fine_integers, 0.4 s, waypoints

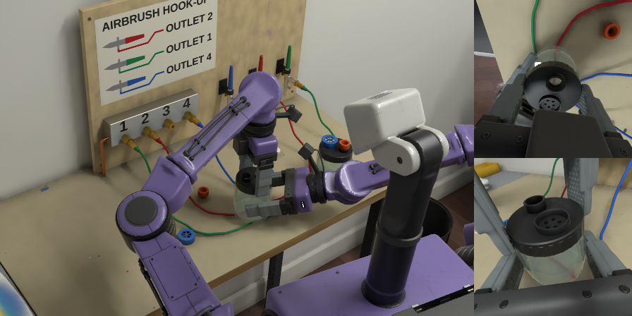R 484 -4 43, 49 82 -30, 86 -52 0, 79. L 485 -2 93, -1 0 -100, 100 -7 -1, 74. Base. Camera -519 577 1023, 70 -37 -61, -44 -90 5
48371,-373,4298,-18724,-10601,-13766,7929,48468,-239,9258,-22899,-21427,78,7395,0,0,0

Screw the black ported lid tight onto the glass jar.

48343,-330,4093,-18639,-10713,-13693,6937,48569,-222,9270,-24649,-19500,142,6405,-11,0,4
